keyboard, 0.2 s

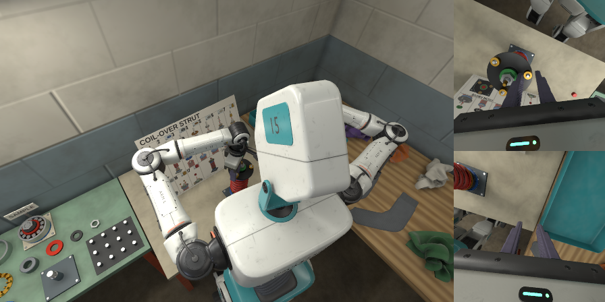R 335 828 676, 0 100 0, 70 0 71, 36. L 51 832 508, 0 100 -1, -40 -1 -91, 30. Base. Camera 1856, 2 80 61, 100 -2 0

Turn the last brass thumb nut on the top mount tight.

L> z14
